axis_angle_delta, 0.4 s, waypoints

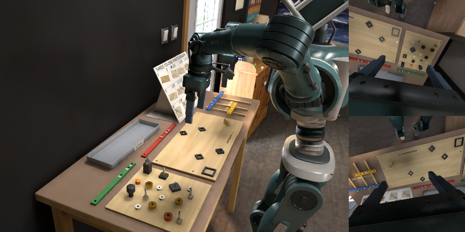R 332 -118 263, 0 0 -100, 0 100 0, 110. L 342 282 276, 3 1 -100, -3 100 1, 110. Base. Camera 102 1058 642, 33 -84 -43, -92 -39 4

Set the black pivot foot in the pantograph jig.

right position: 0.0 0.0 0.0
left position: -0.1 8.2 -1.8; rotation: -0.35 -0.87 0.35 3.7
base: 0.0 0.0 0.0
